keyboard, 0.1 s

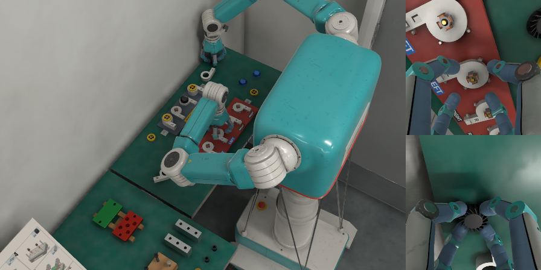R -46 1602 1457, 0 100 1, 14 1 -99, 24, tips 0 -19 122, 19 0 122, 0 19 121, -19 0 122. L -34 1574 1086, 1 100 1, -98 0 18, 48, tips 0 29 123, 29 0 123, 0 -32 124, -30 0 123. Base. Camera 2415, -5 83 56, 100 6 0

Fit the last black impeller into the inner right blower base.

R> x15 L> a8 r5 w2 q1 x5 middle 0 1 0
